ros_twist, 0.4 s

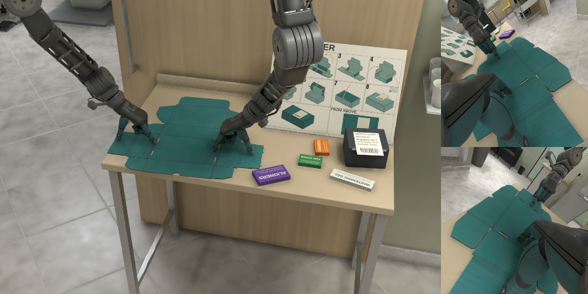R 77 -144 813, 1 -2 -100, -21 98 -2, 73, tips 15 -13 123, 15 107 123, 6 44 74, -10 40 66. L 9 168 813, -1 2 -100, -22 97 2, 73, tips 15 12 123, 15 -108 123, 6 -44 74, -10 -40 66. Base. Camera -1166 -656 1807, 74 33 -59, 40 -92 -1

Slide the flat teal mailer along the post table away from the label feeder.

right_twist: {linear: {x: -0.073, y: 0.042, z: 0.001}, angular: {x: -0.01, y: 0.00, z: -0.11}}
right_gripper: {position: 0.069}
right_thumb: {thumb_x: -0.002, thumb_y: 0.003, thumb_z: 0.002}
right_index: {index_x: -0.001, index_y: -0.003, index_z: 0.001}
right_middle: {middle_x: 0.000, middle_y: 0.000, middle_z: 0.000}
right_ring: {ring_x: 0.000, ring_y: 0.000, ring_z: 0.000}
left_twist: {linear: {x: -0.039, y: 0.052, z: 0.000}, angular: {x: 0.00, y: 0.00, z: -0.10}}
left_gripper: {position: 0.058}
left_thumb: {thumb_x: 0.000, thumb_y: 0.000, thumb_z: 0.000}
left_index: {index_x: 0.001, index_y: 0.006, index_z: 0.001}
left_middle: {middle_x: 0.000, middle_y: 0.000, middle_z: 0.000}
left_ring: {ring_x: 0.000, ring_y: 0.000, ring_z: 0.000}
cmd_vel: {linear: {x: 0.000, y: 0.000}, angular: {z: 0.000}}
